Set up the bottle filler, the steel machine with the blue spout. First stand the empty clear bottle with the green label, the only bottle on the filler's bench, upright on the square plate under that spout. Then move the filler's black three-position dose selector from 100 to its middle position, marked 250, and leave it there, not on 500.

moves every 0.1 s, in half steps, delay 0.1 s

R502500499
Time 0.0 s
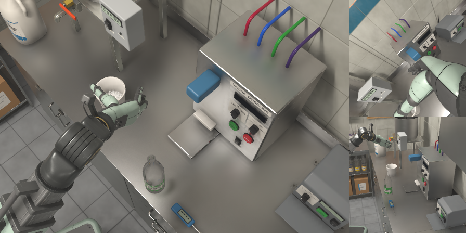C563 R462708371471540587591539512096t515488623i521606624m504606625r487607622e436697312

R502500499500502500500
R503504497497508499500
R502508495496514499500
R504512494493522498500
R504516494489528498500
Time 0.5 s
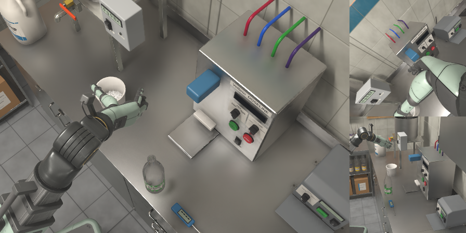C563 R463709370476542587592539507096t515488623i521606624m504606625r487607622e433697313

R504520492486536497500
R504522492484540497500
R505524492486542497500
R505524492486542497500
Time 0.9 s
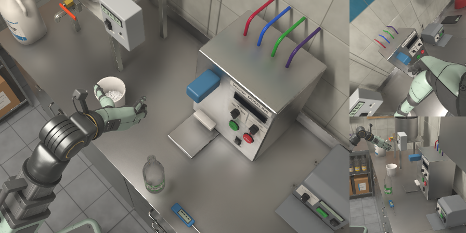C563 R464713369495549587591537484096t515488623i521606624m504606625r487607622e426698317

R505526492486542497500
R505526492484542497500
R505528492484542497500
R504534488484542497500
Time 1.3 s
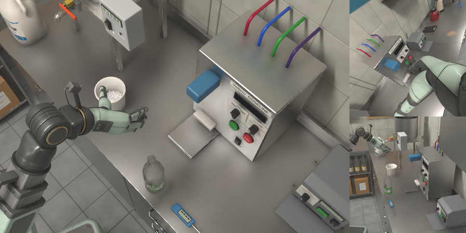C563 R465717368515556582586533461096t515488623i521606624m504606625r487607622e421700322

R502540487486542497500
R498546484486542497500
R496552482484540497500
R494558479484540497500
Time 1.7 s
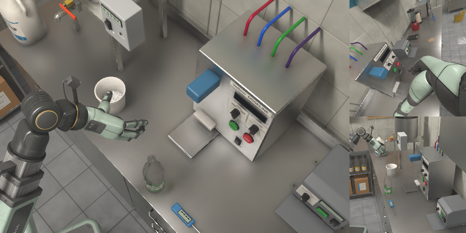C563 R466725365539563568571526435096t515488623i521606624m504606625r487607622e414706332

R494564477484542497500
R493572475486542497500
R490578472484542497500
R488584468484542497500t500503501i500497501m500496500r500496500
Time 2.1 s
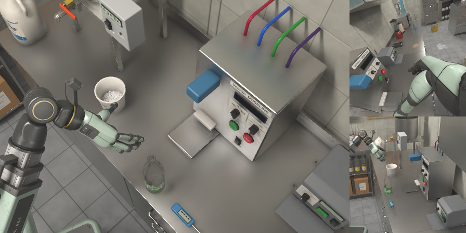C563 R465737360555567550553518417096t515488623i521606624m504606625r487607622e411716339

R486590467484542497500t500504501i500498501m500499500r500495500
R485598465484542497500t500516504i500491503m500495501
R482604462484540497500t500501500i500498500m500498500r500499500
R484598461487538498500t500505501i500499500
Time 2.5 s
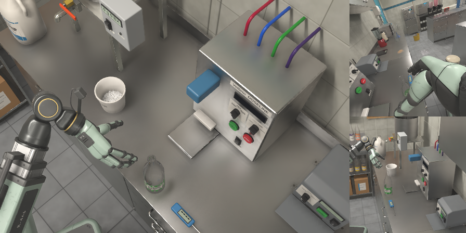C563 R463753353567569528530509405089t515497626i521599626m504603626r488602622e409731344

R485588465489534498500t500512502i500497501m500497500
R488570472491528499500t500497500i500505499m500501500
R491554480492520501500t500501500i500503499m500498500
R495534487494512502500t500506500i500498500m500496500
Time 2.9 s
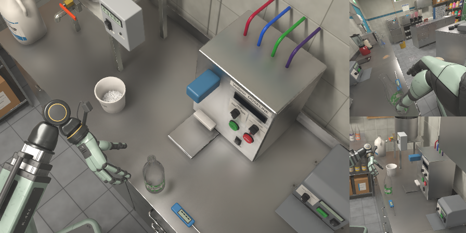C563 R461767347572569511513502401081t515503627i521597627m504601626r488602622e409741347

Rt500495499i500502500m500500499
Rt500491498m500502500
hold
hold
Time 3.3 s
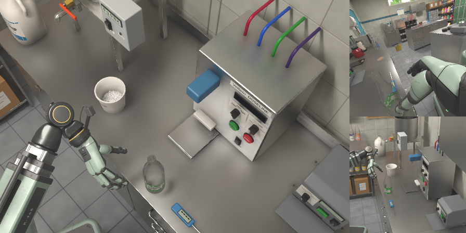C563 R460772345572569505507500400091t515495625i521601626m504601625r488602622e410745348

hold
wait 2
R504498499
hold
hold
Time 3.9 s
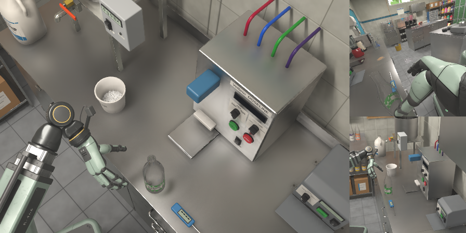C563 R460772345572570505507500400094t515492624i521601626m504602625r488602622e410744348

hold
R511508500
R522518503
R537532503500502500500
R547542506
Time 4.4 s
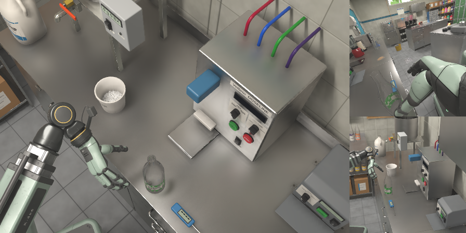C563 R461773345572570505507500400094t515492624i521601626m504602625r488602622e411745348

R555550506
R560554506
R557552505
R553548504
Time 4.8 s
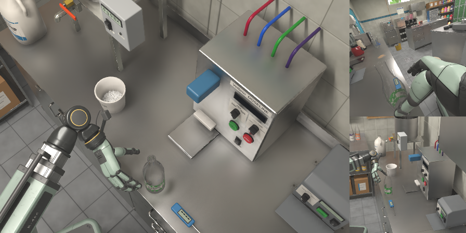C563 R470781346572570504506500400094t515492624i521601626m504602625r488602622e418752350

R542538504
R534532500t500502500i500499500m500499500r500498500
R525522499t500506500i500496500m500495500r500495500
R517516500i500496500
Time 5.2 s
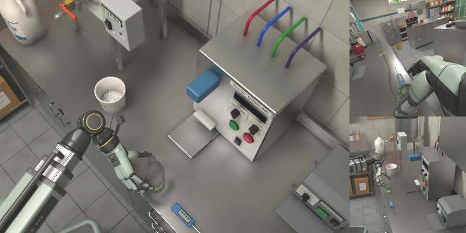C563 R479789347572570504506500400092t515494624i521600626m504601625r488601622e426758351

R511506500t500505500i500496500m500495500r500495500
Rt500504500i500497500m500495500r500495500
R502500499i500497500
Rt500503500i500501500m500499500r500496500
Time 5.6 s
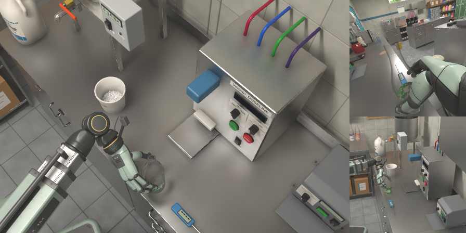C563 R480791347572570504506500400079t515500624i521595626m504594625r488594622e427759351

Rt500508501i500497500m500499500r500496500
Rt500503500i500498500m500497500r500498500
Rt500504500i500497500m500495500r500496500
Ri500497500m500495500r500495500
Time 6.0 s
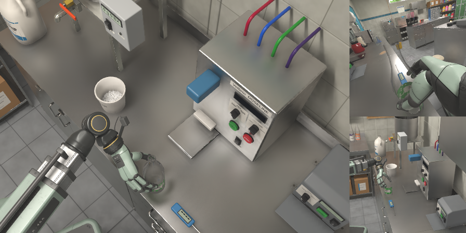C563 R480791347572570504506500400071t515506625i521592626m504590625r488590622e427759351

Rt500503500m500495500r500495500
Rt500503500i500497500m500495500r500495500
Rt500504500i500497500m500495500r500495500
Rt500499500i500497500m500500499r500495500
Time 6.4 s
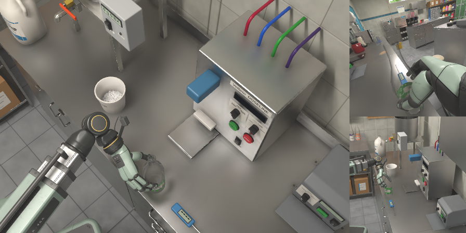C563 R480791347572570504506500400065t515508625i521588626m504586626r488583622e427759351

Ri500497500m500501500r500495500
Ri500497500r500495500
Ri500497500r500495500
Ri500497500r499500500
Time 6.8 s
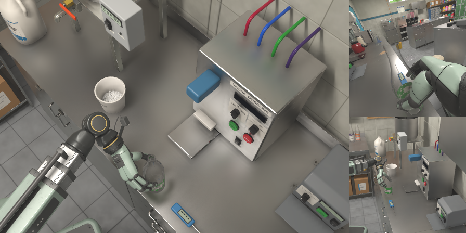C563 R480791347572570504506500400065t515506625i521585626m504587625r488578622e427759351

Ri500496500r500501500
Rt500500499
Rt500504500i500499500m500499500r500502500
Rt500511500i500497499m500497499r500502500
Rt501517500i500494499m500496499
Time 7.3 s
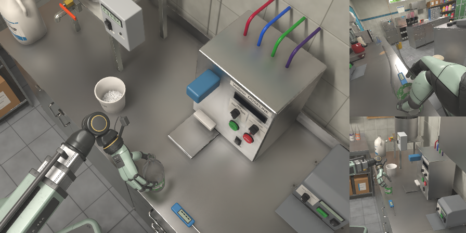C563 R480791347572570504506500400064t515506624i521583626m504587625r487579622e427759351

Rt501514500i500492500
Rt501514499i500489500m500494500r500498500
hold
hold
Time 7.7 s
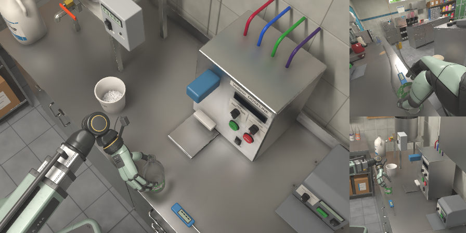C563 R480791347572570504506500400060t515509625i521583626m504585625r487579622e427759351

R503490501t501514499r500498500
R506480504500498500500
R510470511500494500500
R516466520500488500500
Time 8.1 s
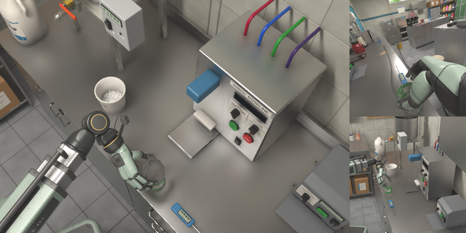C563 R481789348572570505507500400060t515508624i521583626m504584625r487578622e427758352

R522474526500480500500
R526486531500472500500
R530494536502464499500
R532498542502458499500
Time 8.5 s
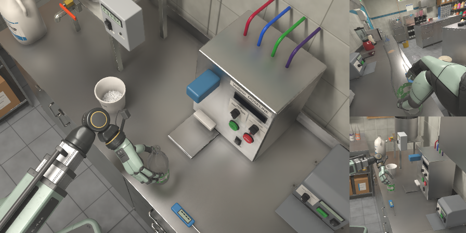C563 R484785353570570514520500402060t515508624i521583626m504584625r487578622e428755352

R535498545502456499500
R536500547500454500500
R538500546500454500500
R538500546500454500500
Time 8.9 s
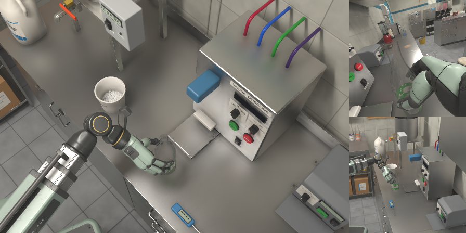C563 R491785363563570534548500412060t515508624i521583626m504584625r487578622e429755348

R538500546502454499500
R538500546502454499500
R538500546500454500500
R540500545500456500500
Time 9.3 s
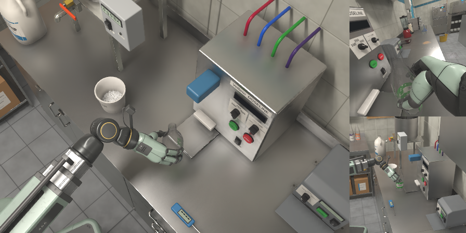C563 R496785371553570549567500426060t515508624i521583626m504584625r487578622e433755346

R537500544500458500500
R533500539502462499500
R529498532502468499500
R525498527502474499500
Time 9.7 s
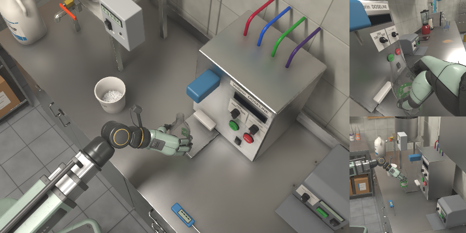C563 R502786379539570560583500445060t515508624i521583626m504584625r487578622e440755343

R520498520500480500500
R514500516500484500500
hold
hold
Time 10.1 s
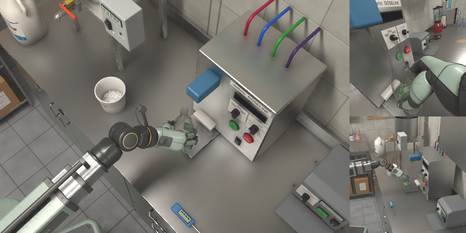C563 R504786383532570564590500456060t515508624i521583626m504584625r487578622e445755342

R502498499
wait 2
R506500506
R515502512
R525504521499500498500
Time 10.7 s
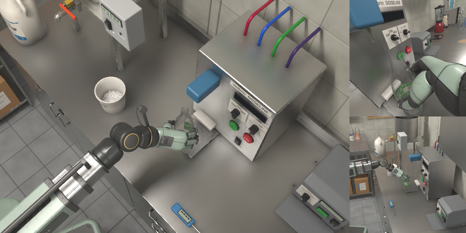C563 R505786384532569565590500456060t515508624i521583626m504584625r487578622e446755343

R530504525
R533502526
R532502524
R529500521t500515499i499491499
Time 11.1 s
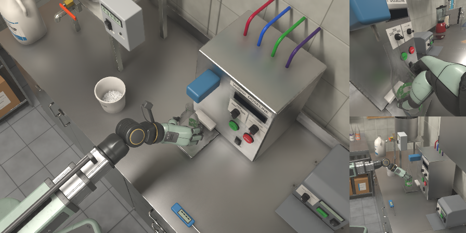C563 R509786387532569564590499456060t515508624i521583626m504584625r487578622e450756347

R523500517
R517502513
R512504509
R506506506
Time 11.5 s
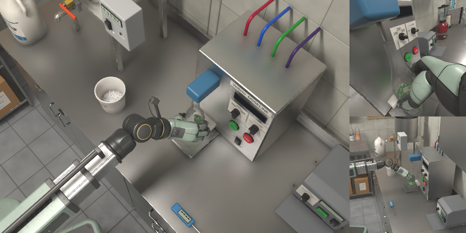C563 R514787391532569564590499456060t515508624i520583626m504584625r487578622e454756351

R503504503
hold
Rt500511500i500493500m501497500
Rt500504500i500498500m500499500
Rt500499500i500501500m500501500r500501500
R502500499
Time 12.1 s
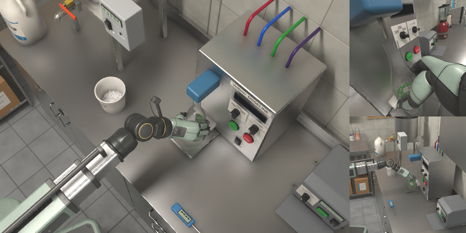C563 R514787392532569564590499456063t515507625i521584626m504585625r487578622e455757351

Ri500501500m500501500r500502500
Rt500499500m500501500r500502500
Rt500497500i500503500m500503500r500504500
Rt500494500i500508500m500506500r500508500
Rt500491500i500511500m500509500r500514500
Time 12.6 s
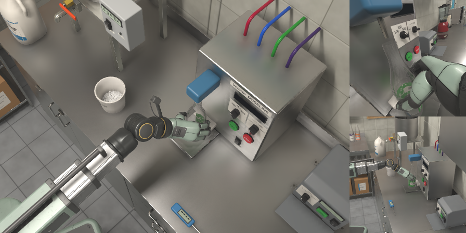C563 R514788392532569564590499456070t515503625i521588626m504589625r487583622e455757351

Rt500494500i500508500r500513500
hold
hold
hold
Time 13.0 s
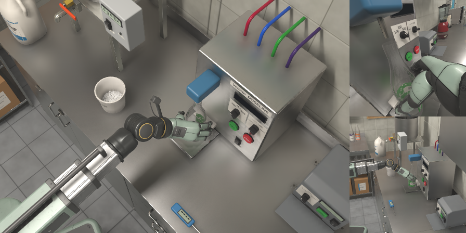C563 R514788392532569564590499456083t515497625i521596626m504596625r487596622e455757351

hold
R496494489499500498500
R490486478t500501500m500498500r500499500
R482474462499500496500t500505500i500496500m500495500r500495500
R475466449498500494500t500508500i500493500m500492500r500492500
R472454436498500488500t500510500i500490500m500490500r500490500
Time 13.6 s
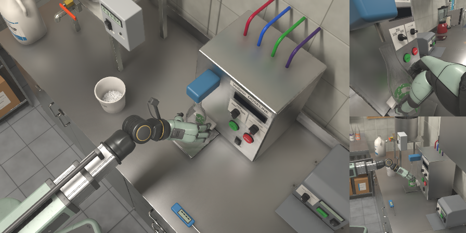C563 R513786389533569564590498456080t515499625i521595626m504593625r487594622e453755348

R474446429498500484500t500510500i500490500m500489500r500490500
R495446438497500474500t500511500i500490500m500489500r500489500
R518452457494500466500t499510500i500490500m500489500r500489500
R542460481493500458500t499510500i500489500m500489500r500489500
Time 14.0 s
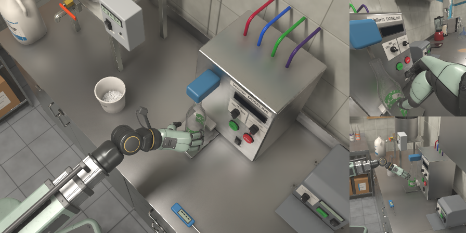C563 R509777377539567563589489456055t516511625i521582626m504580626r487581622e446752338

R550464492493500456500t500509500i500489500m500495500r500495500
R552468498493500456500t500504500i500494500m500495500r500495500
R550472497493500456500t500504500i500496500
R548474497493500456500t500502499i500497499m500498499
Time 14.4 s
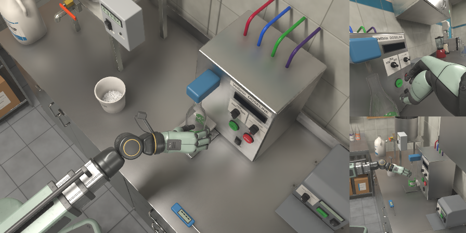C563 R517770374555558560583464458033t515522625i521570626m504571626r487572622e448755336

R546476498493498456500t501507499i500495499m500498499
R542478498493498458500t500502500i501500500m500499500
R540480498493498458500t500503500i500499500m500499500
R533482498495500462500t500499500i500502500m500500501
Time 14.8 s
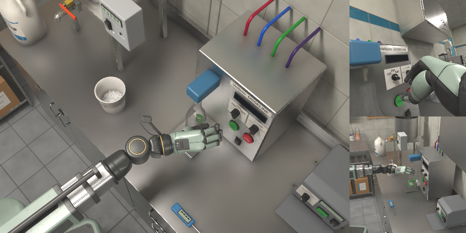C563 R526765374568544558571442461025t515527624i521566625m504568625r487569622e453762337

R528484501495500468500t500499500
R523488498495500474500
R516490498498500482500
R510494498498500488500
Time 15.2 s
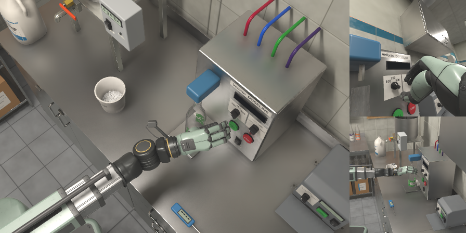C563 R531762374576532557558427463027t515526624i521568625m504568626r487569622e458767337

hold
hold
hold
R509500507t500501500i500499500m500497499r500498500
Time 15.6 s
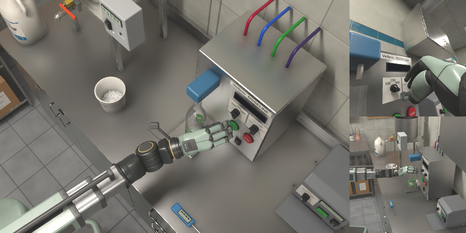C563 R532761374577528557554424464027t515526624i521568625m504568626r487569622e460769337

R519500517i500501500m500499499r500497500
R529500528t500507499i500497500m500497499r500497500
R534498530t500501500i500500501m500499500
R532498529t500501500i500499500m500500501
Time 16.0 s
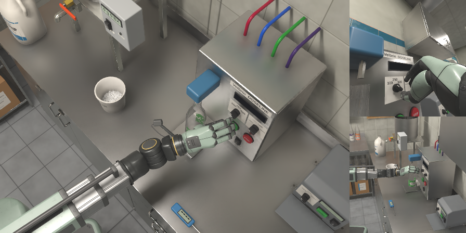C563 R535761377577528557554424464022t515529624i521567625m504565625r487566622e462769339

R528498524t500507499i500496499m500498500
R519500518t500499501i500498500m500500501
R515500512m500500499
Rt500496501m500501500
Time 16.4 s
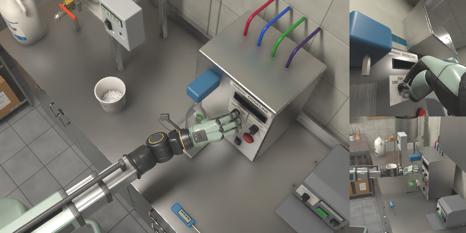C563 R540761381577528557554424464020t515530624i521565625m504565625r487566622e468769344

hold
Rt500505500i500496500m500496501r500496500
Rt500506500i500494500m500495500r500494500
Rt500506500i500496500m500494500r500494500
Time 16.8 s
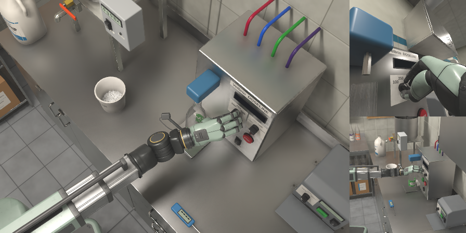C563 R540761382577528557554424464018t515531625i521564626m504563626r487564622e468769345

Rt500506499i500500499m500494499r500494500
Rt500505500m500495500r500494500
Rt500500499m500495500r500494500
Rt500501500i500498500m500500499r500498500
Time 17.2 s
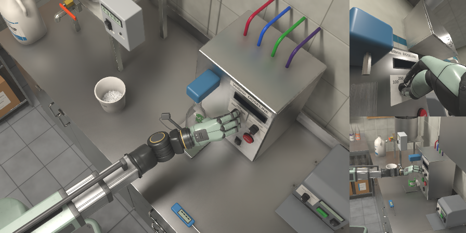C563 R540761382577528557554424464010t515536625i521564625m504557626r487556622e468769345

Rt501514495i500491498m500497498
Rt503527489i499485495m500494496
Rt504534482i499481492m501490495
Rt504533483i499484493
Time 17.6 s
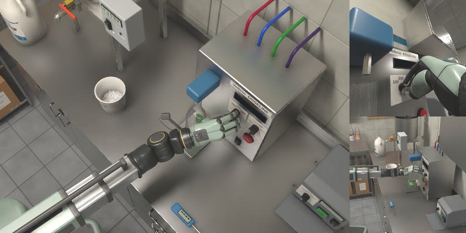C563 R540761382577528557554424464005t515538624i521560625m504556625r487555622e468769345

Ri499483493m501490495r500499500
hold
hold
R504498499506500506500
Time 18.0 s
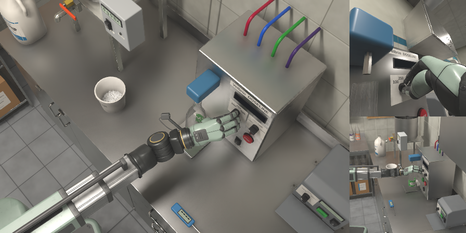C563 R540761382578528557554424464005t515538624i521560625m505556625r487554622e468769345

R504498499513500512500
R504498499520498520500
R504496499524498525500
R504496499528498530500
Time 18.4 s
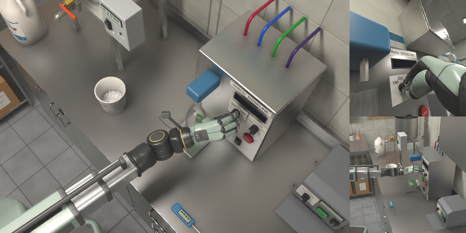C563 R540761382575529560561433457005t515538624i520560625m505556625r487554622e467767345

R504496499530500530500
R504498499530500530500
R506498498530500530500
R506496498531500531500
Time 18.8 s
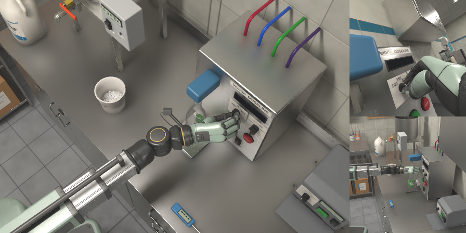C563 R540761382570530565569451447005t515538624i520560625m505556625r487554622e467763346

R505496496531500531500
R505496496530500530500
R505498496530498530500
R505498496530498530500
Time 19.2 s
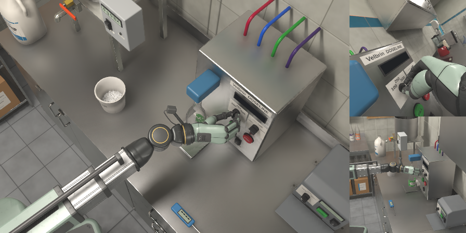C563 R540761381564530571577478440004t516538624i520560625m505556624r487554622e467757345

R505498496529498528500
R506498498523500523500
R506496498517500517500
R504496499510500511500
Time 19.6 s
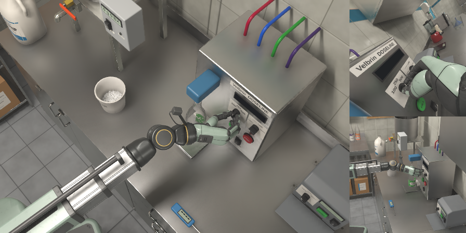C563 R541761381560528575578497438004t515538624i520560625m505556624r487554622e468754344

hold
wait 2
Rt502517493i500491497m500495498
Rt501500500i501500500m500499500
Rt500499500i500501500m500501500r500501500
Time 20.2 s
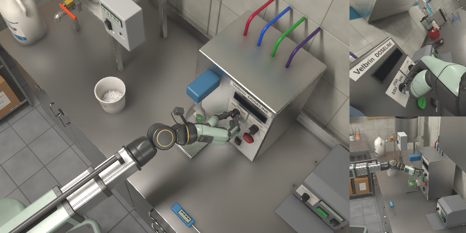C563 R541761381560527576578502438005t515538624i520560625m504556625r487554622e469753344

hold
Rt501501499i500503500m500501499r500502500
R502500499t501500499m500501499r500502500
Rt501497500i500506501m500504500r500504500
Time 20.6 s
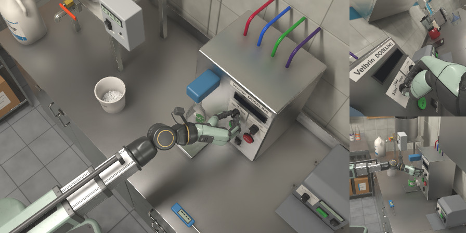C563 R541761381559527576578502438009t515535624i520561624m504557624r487555622e469752344

Rt501497500i499506501
R499500496t500496500i500505501m500505501r500505500
R492500490t500492500i500507500m500507500r500509500
R485498482t500490500i501509500m500510500r500512500
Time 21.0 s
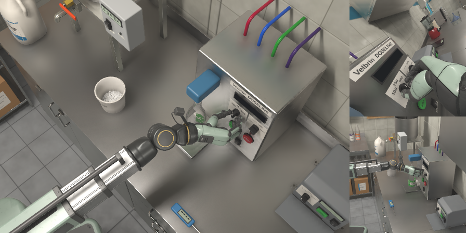C563 R541761381559527576579502438019t515531624i520568625m504562625r487560622e469753344

R475498473t500488500i501511500m500511500r500512500
R467496461t500489500i501512500m500512500r500513500
R461494450t500491500i500508500
R460490442i500503500m500505500
